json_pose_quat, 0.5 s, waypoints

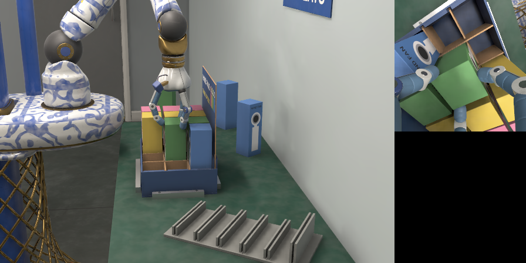R 357 -253 179, 1 4 -100, -45 89 3, 58, tips 0 -39 147, 29 16 146, -34 20 147. Base. Camera 195 -1552 569, 16 94 -31, 99 -17 0
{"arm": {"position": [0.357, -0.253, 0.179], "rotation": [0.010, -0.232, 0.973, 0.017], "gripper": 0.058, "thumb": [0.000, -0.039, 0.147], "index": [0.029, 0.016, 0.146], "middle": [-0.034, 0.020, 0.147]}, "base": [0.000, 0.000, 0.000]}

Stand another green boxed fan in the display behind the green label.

{"arm": {"position": [0.357, -0.256, 0.181], "rotation": [0.009, -0.232, 0.973, 0.016], "gripper": 0.061, "thumb": [0.000, -0.040, 0.147], "index": [0.030, 0.017, 0.146], "middle": [-0.035, 0.020, 0.147]}}
